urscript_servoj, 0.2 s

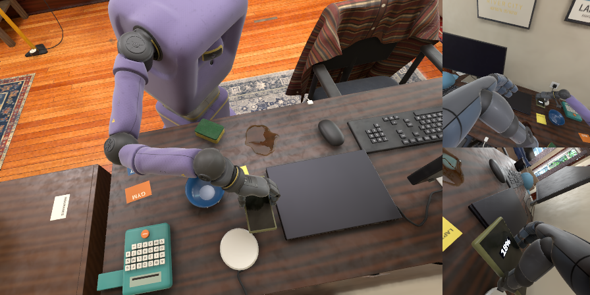R joints 75 58 -44 89 70 -64 -28, 668 -409 98, 28 -24 -93, 74 67 5, 66, tips 16 -2 106, 26 80 106, 7 80 106. L joints 112 25 -36 99 89 -90 84, 496 39 453, -20 -75 -64, -98 21 6, 83, tips 17 11 104, 26 -92 107, 7 -92 107. Torso joints 159. Camera 737 -581 713, -35 36 -87, 81 58 -9
servoj([1.3143, 1.0194, -0.7726, 1.5466, 1.2234, -1.1135, -0.4833]) # right
rq_move(50) # right
set_thumb([0.016, -0.002, 0.106]) # right
set_index([0.026, 0.080, 0.106]) # right
set_middle([0.007, 0.080, 0.106]) # right
servoj([1.9614, 0.4427, -0.6268, 1.7329, 1.5524, -1.5676, 1.4603]) # left
rq_move(0) # left
set_thumb([0.017, 0.011, 0.104]) # left
set_index([0.026, -0.092, 0.107]) # left
set_middle([0.007, -0.092, 0.107]) # left
set_torso([0.159])

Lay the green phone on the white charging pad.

servoj([1.3268, 1.0274, -0.7372, 1.3684, 1.3347, -1.1063, -0.7082]) # right
rq_move(95) # right
set_thumb([0.022, 0.040, 0.101]) # right
set_index([0.026, 0.049, 0.100]) # right
set_middle([0.007, 0.064, 0.106]) # right
